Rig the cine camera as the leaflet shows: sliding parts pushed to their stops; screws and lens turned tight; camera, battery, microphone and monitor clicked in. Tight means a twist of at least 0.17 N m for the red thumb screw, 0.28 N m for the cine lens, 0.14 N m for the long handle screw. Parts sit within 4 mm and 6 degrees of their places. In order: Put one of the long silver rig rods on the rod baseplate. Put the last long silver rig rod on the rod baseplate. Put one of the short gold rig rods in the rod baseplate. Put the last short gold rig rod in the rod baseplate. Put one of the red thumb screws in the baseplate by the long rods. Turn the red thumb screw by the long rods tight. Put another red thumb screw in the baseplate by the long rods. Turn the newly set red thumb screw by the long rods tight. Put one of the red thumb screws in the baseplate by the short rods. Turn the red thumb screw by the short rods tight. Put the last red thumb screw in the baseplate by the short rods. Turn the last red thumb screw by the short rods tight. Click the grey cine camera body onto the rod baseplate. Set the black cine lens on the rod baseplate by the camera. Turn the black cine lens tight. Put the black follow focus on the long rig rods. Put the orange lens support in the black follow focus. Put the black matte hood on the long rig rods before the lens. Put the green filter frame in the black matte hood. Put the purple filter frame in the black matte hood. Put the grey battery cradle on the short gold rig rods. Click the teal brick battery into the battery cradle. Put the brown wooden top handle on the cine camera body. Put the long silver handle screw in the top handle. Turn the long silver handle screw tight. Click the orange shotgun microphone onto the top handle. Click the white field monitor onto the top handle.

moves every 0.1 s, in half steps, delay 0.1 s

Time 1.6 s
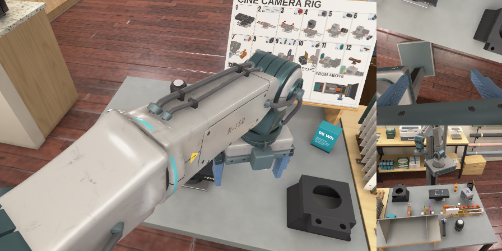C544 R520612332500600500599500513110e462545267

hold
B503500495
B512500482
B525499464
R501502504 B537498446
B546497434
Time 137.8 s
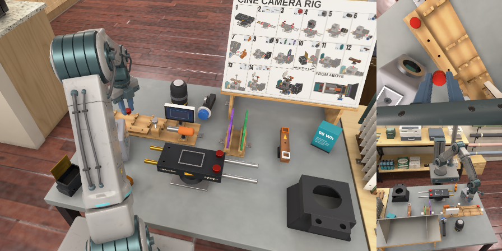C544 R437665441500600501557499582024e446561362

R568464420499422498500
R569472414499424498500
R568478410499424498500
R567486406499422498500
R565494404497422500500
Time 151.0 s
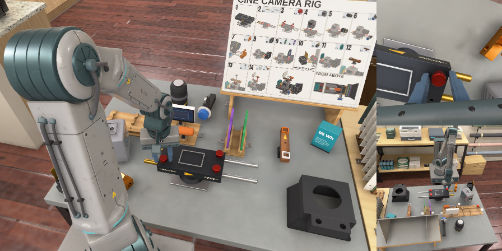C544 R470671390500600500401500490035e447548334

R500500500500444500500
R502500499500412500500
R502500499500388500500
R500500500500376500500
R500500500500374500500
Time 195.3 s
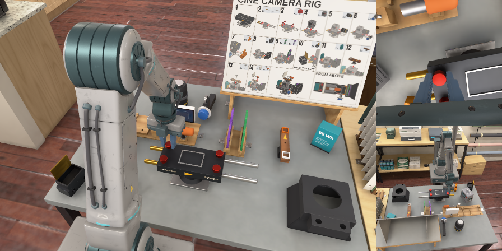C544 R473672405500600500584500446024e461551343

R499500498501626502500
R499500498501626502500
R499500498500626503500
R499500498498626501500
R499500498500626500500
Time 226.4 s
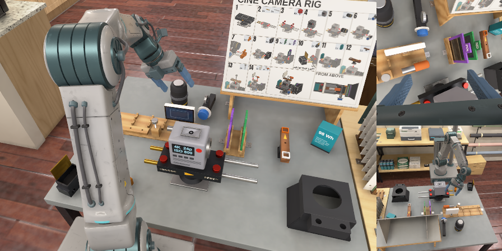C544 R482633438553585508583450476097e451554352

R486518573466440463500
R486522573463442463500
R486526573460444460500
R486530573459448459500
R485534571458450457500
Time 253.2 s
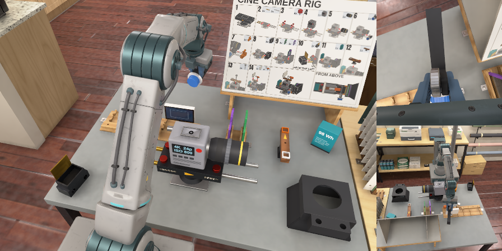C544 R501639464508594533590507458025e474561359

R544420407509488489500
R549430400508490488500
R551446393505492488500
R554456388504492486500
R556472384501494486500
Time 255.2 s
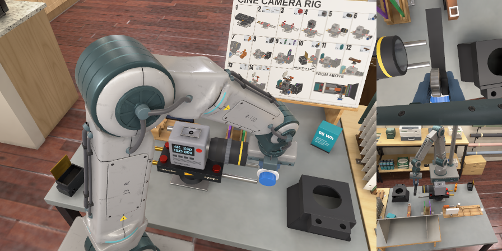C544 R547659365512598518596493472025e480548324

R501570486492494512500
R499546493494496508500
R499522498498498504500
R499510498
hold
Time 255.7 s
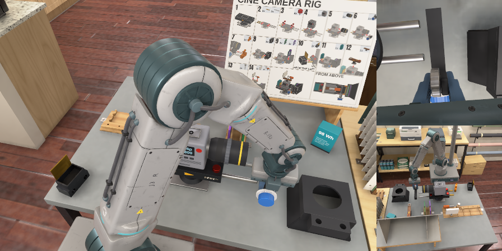C544 R548673362503599514597500476025e489552329

R499498498500500500500
hold
hold
hold
R494498502
R488498505
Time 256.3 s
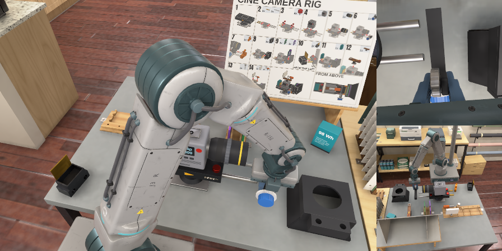C544 R548673362503599514597500476025e489552329

R484498506
R484496506
R487498506
R488498505
R490498503
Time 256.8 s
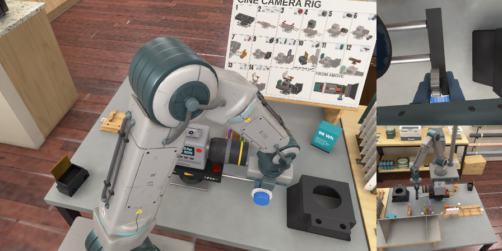C544 R544673363504599513597500475025e486551329

R488498505
hold
hold
hold
hold
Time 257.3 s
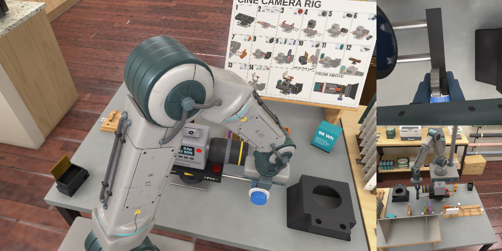C544 R543673363503599513597500475025e486551328

R491500505
R485500507
R474500509
R469500510
R465500512
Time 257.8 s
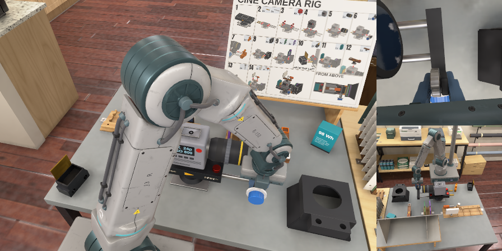C544 R539673364504599513597500475025e483550328

R464500513
R464500513
R465500512
R465500512
R464500513
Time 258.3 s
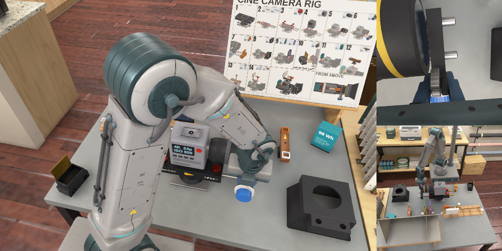C544 R531673366504599513597500475025e479549327

R462500511
R462500511
R465500512
R467500510
R469500510
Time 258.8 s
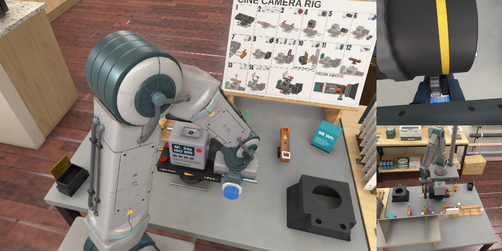C544 R522673369504599513597500475025e474547325

R475500508
R482500507
R488500505
hold
R493500504
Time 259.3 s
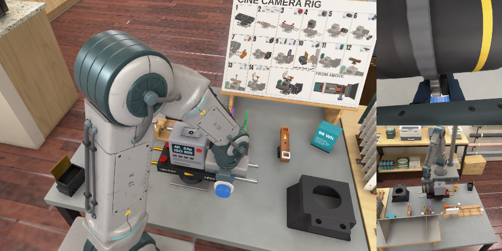C544 R518673370504599513597499475025e472547325

hold
hold
R495500504500500503515
R497500503
R498500501500500500500
hold
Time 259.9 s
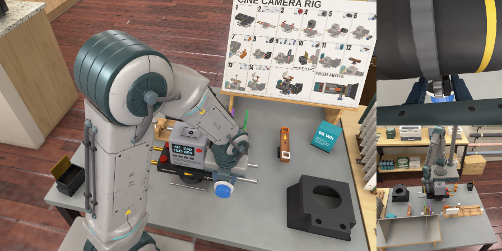C544 R517673370503599513597500475040e472547325

R503500497
hold
hold
hold
hold
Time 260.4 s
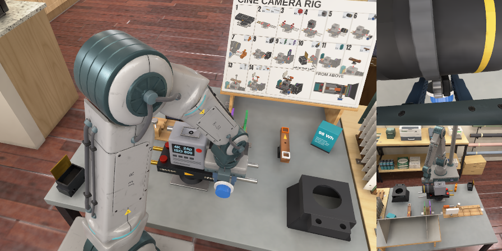C544 R517673370504599513597499475040e472547325

R499486498
R499470496
R499450493
R498442491
R496434493498498501500
R490428495496494501500
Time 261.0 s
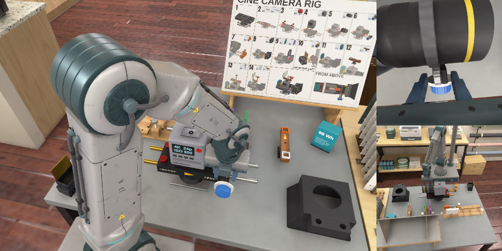C544 R517663368504599513597500475040e465545317

R477422498491486502500
R457418502484480503514
R430424507477472504500
R407432511473466502523
R387452513469462500500
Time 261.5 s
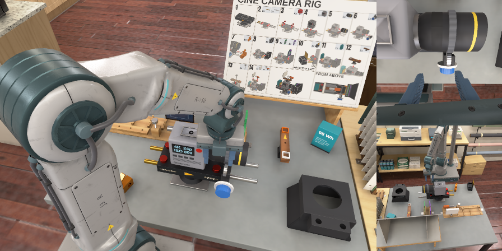C544 R506643369501600502600499491067e455544307

R380470514467460499514
R375490515466460497500
R374504516468460496514
R374518516468460493500
R377528516469458492508
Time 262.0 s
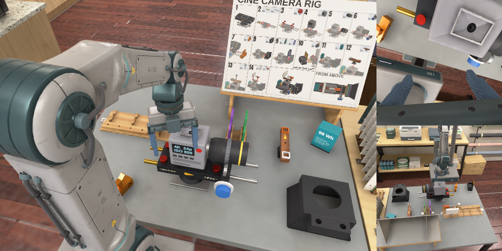C544 R476638372508597476597499526096e454544310

R381540518469460492500
R387548518471462488507
R394560517473462487500
R398568516474462485500e496538640
R408580516477464485500
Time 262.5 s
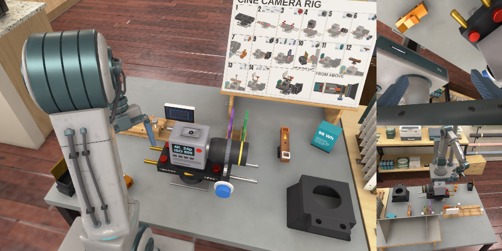C544 R447650376530586458582499557110e455549338

R418588515480466483500
R432598513483468483500
R444602511484472485500
R462598508487476488500
R478588505491480489500
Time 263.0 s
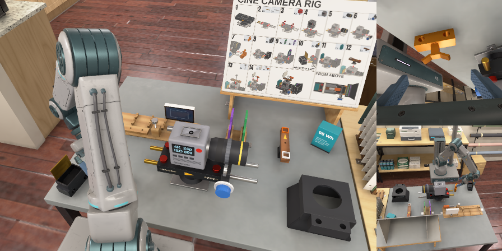C544 R429674380554572456563500578110e443568370

R489566502496486493500
R496544501498492494500
R498522501499496498500
R500510500
hold
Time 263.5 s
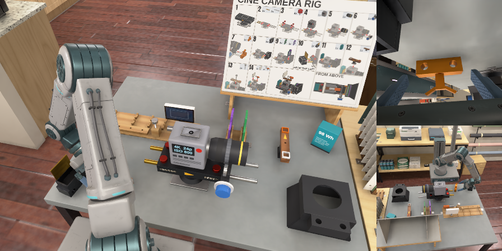C544 R427686380562567459556500583110e437577378

hold
hold
R507506496
R516516491
R525526483
R530532480
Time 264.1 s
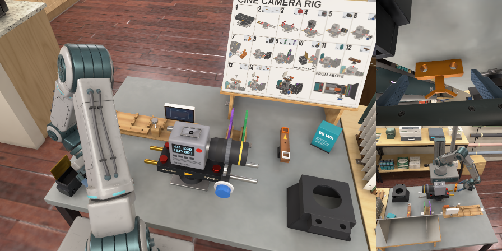C544 R429689379562567459556500583110e438577378

R528528481
R521520487
R510510494500498500500
hold
hold
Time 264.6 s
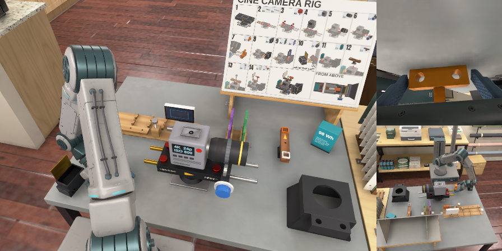C544 R434694376562567459555500583110e438579380

hold
R500500500500500500460
R500500500500500500460
R500500500500500500460
R502500499500500500490
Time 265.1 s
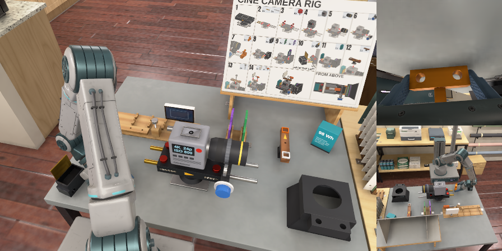C544 R434694376562567459555500583096e438579380

R502500499500500500490
R502500499500500500490
R500500500
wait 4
R503488495500502500500
R508474488499504498500
R523454475499510496500
R539438466502518493500
R558422460505532490500
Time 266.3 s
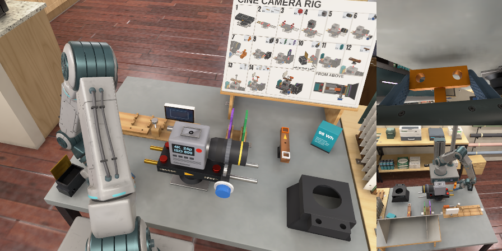C544 R438686371561566455561498580096e442572374

R573414459509544489500
R581410462514556488500
R582412469519566489500
R580418476522570492500
R575424483523572493500
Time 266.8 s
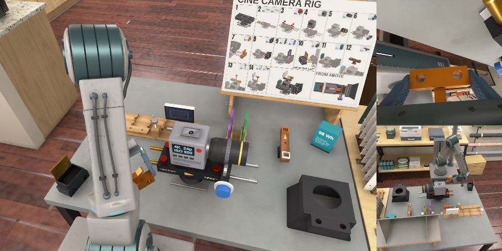C544 R457664363539569439590484540096e456553350

R570432487522572495500
R569436491523572496500
R569440494524572498500
R570442495526572499500
R574444500526572499500
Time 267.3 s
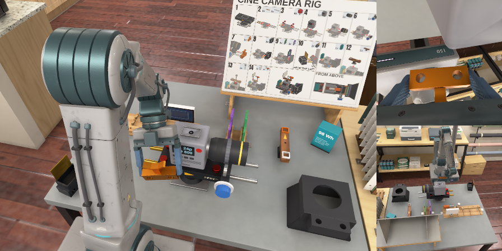C544 R475648361501582442595481475096e461546326

R578444504524574500500
R583446505525574502500
R590448507524572503500
R600450509524570503500
R610456514524570506500
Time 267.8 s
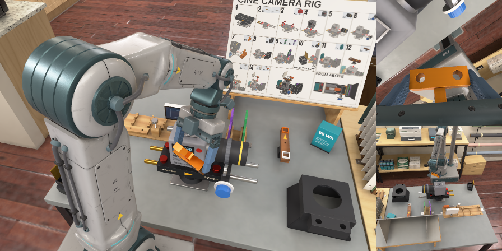C544 R497634363471591471560494420096e463544317

R618466517522568507500
R625480519516562510500
R625502522513556512500
R620524526510550515500
R609550525506542519500e608544555
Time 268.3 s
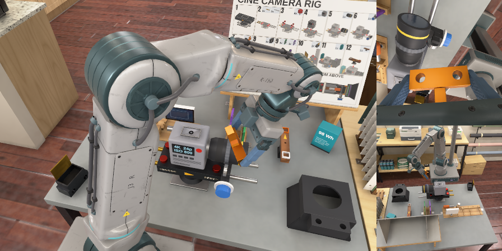C544 R528631368455589504511510401096e480549327

R594572527501536523500
R576594527498528525500
R560608527495522525500
R543616526495518525500
R531616524495516525500
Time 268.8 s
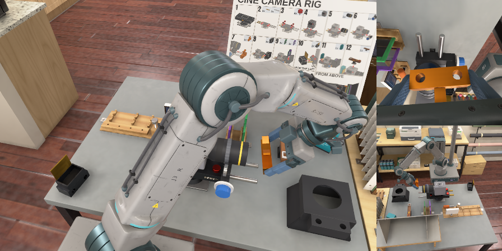C544 R547654374440578515485507401096e508567341

R521610521495512522500
R511602519496510520500
R506580516497506515500
R503558510498506513500
R504532505
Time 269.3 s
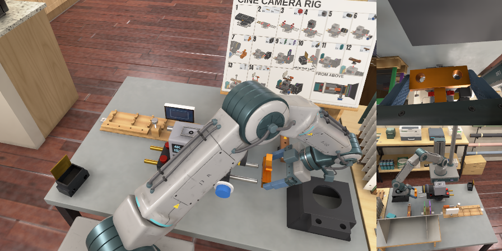C544 R550677378429568518476501403096e523585347

R500514503
hold
hold
hold
hold
R494500500
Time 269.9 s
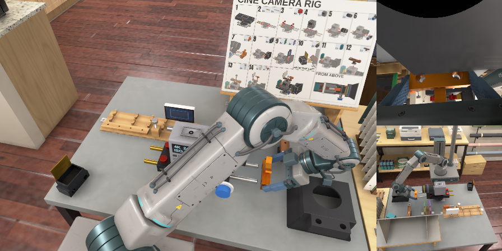C544 R550679378428567518476500403096e524586348

R487500500
R484500503
R484498503
R487498503
R489498502
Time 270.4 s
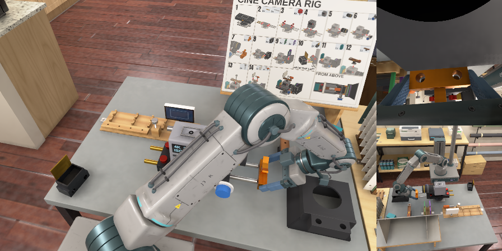C544 R547679379428567518476500403096e522584348

R491500502501500502500
R491500502
hold
hold
hold
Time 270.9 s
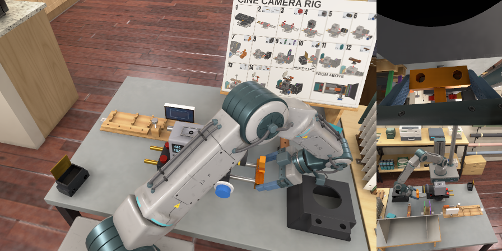C544 R545679379428567519476501403096e522584348

hold
R502500499
hold
R502500499
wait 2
R494500502
R485500505
R474500507
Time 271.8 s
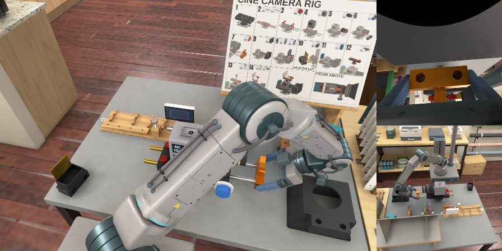C544 R545679379428567518476500403096e522583348

R468500509
R465500509
R464500510
R464500510
R464500510
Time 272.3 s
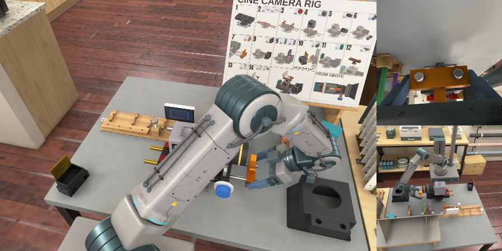C544 R537679381428567518476500403096e517579349

R465500509
R465500509
R468500509
R472500508
R480500504
